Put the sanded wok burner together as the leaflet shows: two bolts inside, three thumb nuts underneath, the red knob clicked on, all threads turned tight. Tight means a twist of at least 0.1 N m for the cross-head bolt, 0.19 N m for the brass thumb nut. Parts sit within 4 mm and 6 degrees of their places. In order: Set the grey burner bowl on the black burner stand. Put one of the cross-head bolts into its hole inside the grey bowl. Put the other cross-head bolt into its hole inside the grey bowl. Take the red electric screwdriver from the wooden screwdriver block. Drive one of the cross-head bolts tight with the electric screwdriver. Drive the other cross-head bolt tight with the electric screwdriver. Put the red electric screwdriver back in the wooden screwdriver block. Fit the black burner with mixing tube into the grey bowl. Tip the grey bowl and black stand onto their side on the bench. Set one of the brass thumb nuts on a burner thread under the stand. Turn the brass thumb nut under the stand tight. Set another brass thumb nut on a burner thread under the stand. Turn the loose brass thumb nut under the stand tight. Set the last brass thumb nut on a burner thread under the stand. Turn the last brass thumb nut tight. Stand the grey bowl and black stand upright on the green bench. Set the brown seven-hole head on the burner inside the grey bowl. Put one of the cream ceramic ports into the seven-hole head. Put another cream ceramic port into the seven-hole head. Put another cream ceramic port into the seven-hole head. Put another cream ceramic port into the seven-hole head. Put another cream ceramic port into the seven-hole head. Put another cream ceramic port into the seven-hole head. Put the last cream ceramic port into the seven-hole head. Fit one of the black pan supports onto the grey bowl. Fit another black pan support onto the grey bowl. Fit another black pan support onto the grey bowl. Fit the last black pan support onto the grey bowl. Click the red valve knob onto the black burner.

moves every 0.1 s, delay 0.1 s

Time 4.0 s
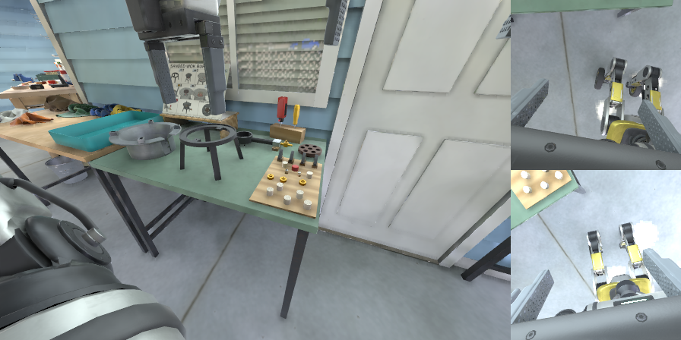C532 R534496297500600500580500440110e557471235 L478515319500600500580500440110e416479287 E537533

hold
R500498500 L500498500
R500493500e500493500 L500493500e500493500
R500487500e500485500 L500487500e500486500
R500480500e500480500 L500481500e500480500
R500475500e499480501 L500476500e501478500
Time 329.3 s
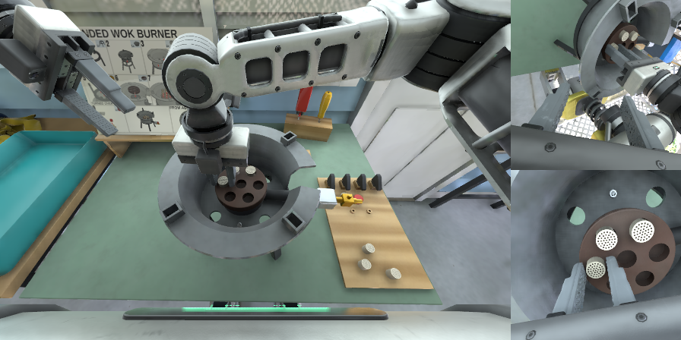C552 R485575301499600500600501493027e557514308 L448542308559574467578437500062e380520266 E500552

R516477499500503500500
R532479499499505499500e531487495
R548479499499509500500e548488491
R560481501500512500500e560491485
R565485503500515500500e564496479
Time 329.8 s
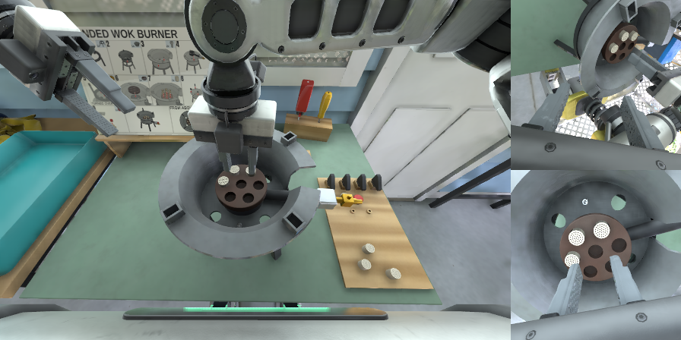C552 R498563301499600500599501485036e571508305 L448543308559573467578437500062e380520266 E500552

R567492506500516499500e564503474
R567498509500518499500e562506468
R566506512500519499500
R565514514499519499500
R562523515499519500500
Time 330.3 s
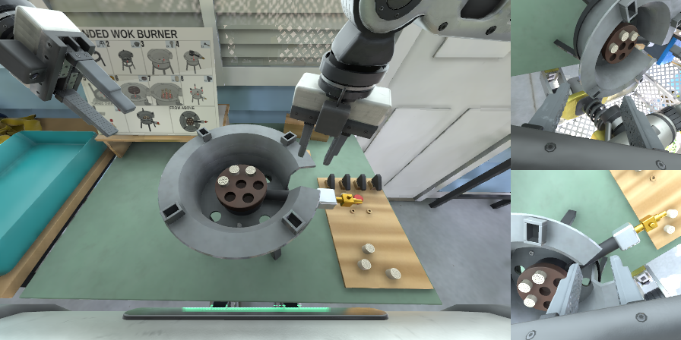C552 R533560305499600501590501456036e604510290 L448543308559573467578437500062e380520266 E500552

R558531516500519500500
R552539516500519499500
R545547516500519499500
R538554515500518499500
R530559512500516499500e507516489
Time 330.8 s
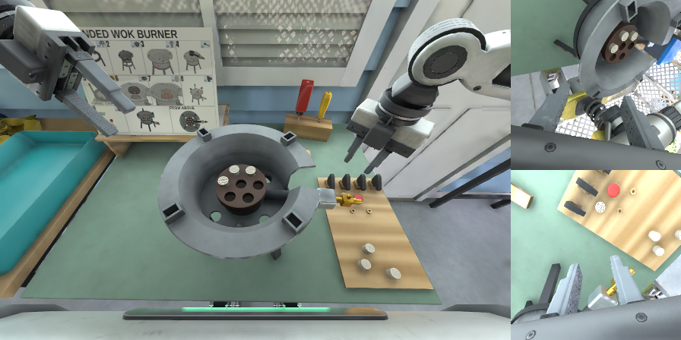C552 R562577313499600500569500427036e622522272 L448543308559574467578437500062e380520266 E500552

R522560509501513499500
R514558507501511500500
R507550504501508500500
R502539502500504500500
R500524501
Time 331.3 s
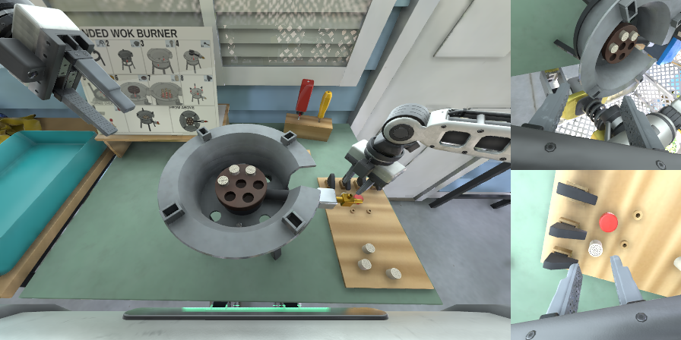C552 R573608318500600500550500413036e623531270 L448542308559574467578437500062e380520266 E500552

R500510500
R500502500501501500500
hold
hold
R500499500
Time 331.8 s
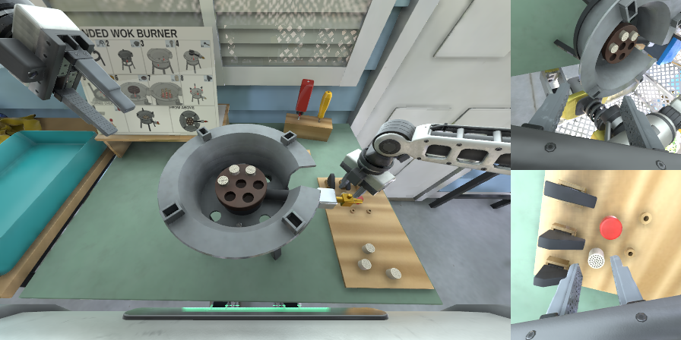C552 R573614318500600500549500413036e623534271 L448542308559574467578437500062e380520266 E500552

hold
hold
hold
R500499500
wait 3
R500507500
R500514500
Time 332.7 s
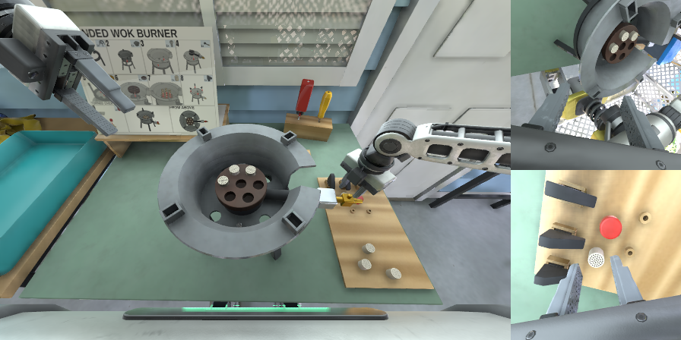C552 R573613318500600500549501413036e623533271 L448542308559574467578437500062e380520266 E500552

R500516500
R499514500
R499508500
hold
R500500500
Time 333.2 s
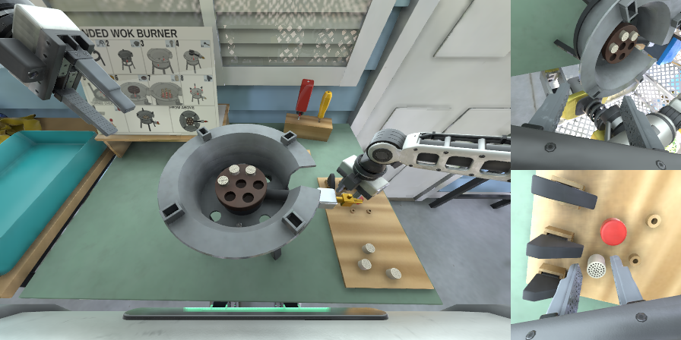C552 R573620318500600500549500413036e622536273 L448542308559574467578437500062e380520266 E500552

R500500500500500500464
hold
hold
hold
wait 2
R500486500500499500500e502492498
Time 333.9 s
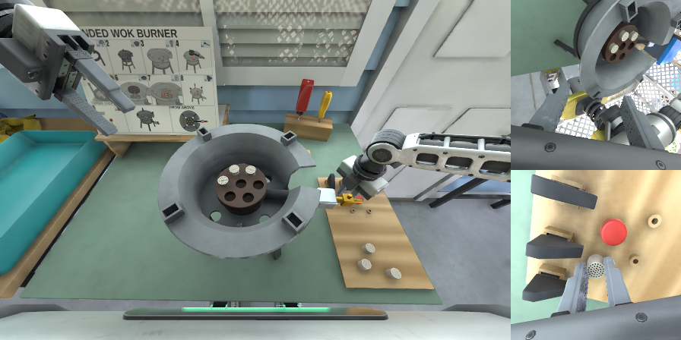C552 R573620318500600500549500413021e622536273 L448542308559574467578437500062e380520266 E500552

R500469500500498500500e504486495
R499452499500495500500e506481492
R497442497500491500500
R493435495499488500500
R489434493499485500500
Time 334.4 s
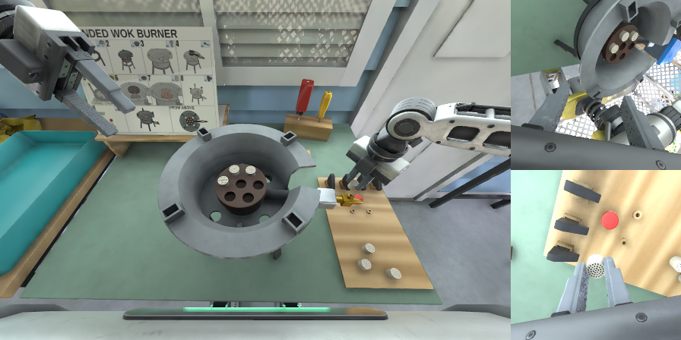C552 R572598317499600501557501418021e624529269 L448542308559573467578437500062e380520266 E500552

R483436491500483500500
R477438488500481500500
R467443486499480500500e488476517
R459450485499480500500e480472525
R450460484500480499500
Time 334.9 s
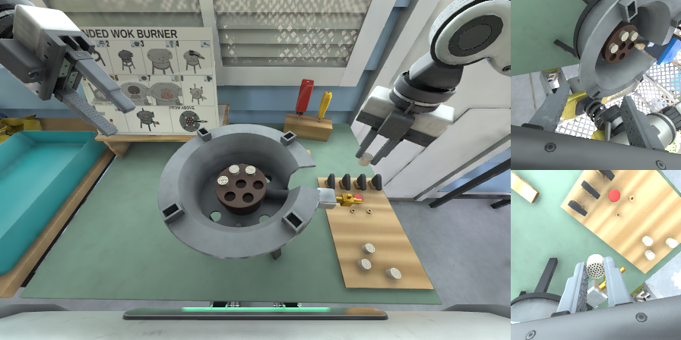C552 R559566311499600501581501441021e622519272 L448542308559574467578437500062e380520266 E500552

R443470484500480500500
R437483485499480500500
R434493487499481501500
R433503490500483501500
R434510492500484501500e442494533
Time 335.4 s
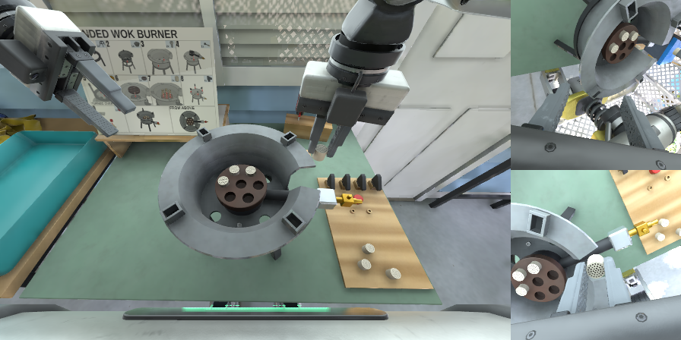C552 R528555303500600500596500473021e602507291 L448543308559574467578437500062e380520266 E500552

R435516495500486501500e440496527
R439519497500489501500
R451520499500494501500
R465520501
R482522501
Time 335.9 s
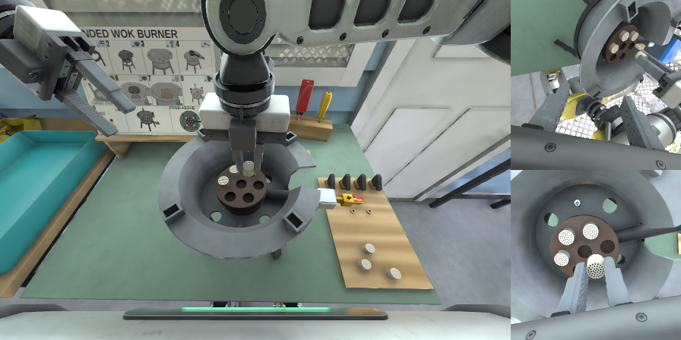C552 R497563301500600499600500493021e571506305 L448543308559574467578437500062e380520266 E500552

R495523501
R500515501
hold
hold
hold
R500501500
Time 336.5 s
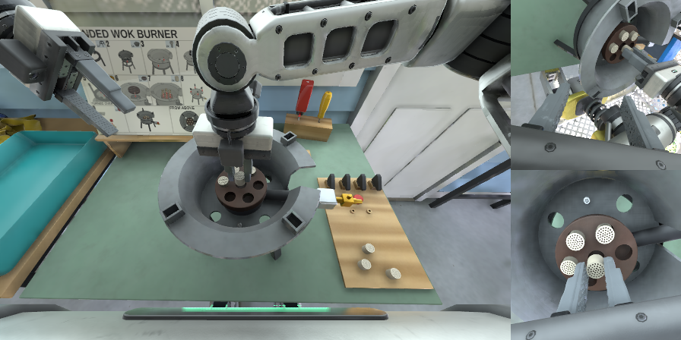C552 R494571301499600500600501492021e567511307 L448543308559574467578437500062e380520266 E500552

R500503500
R500505500
R500505500
R500505500
R500505500
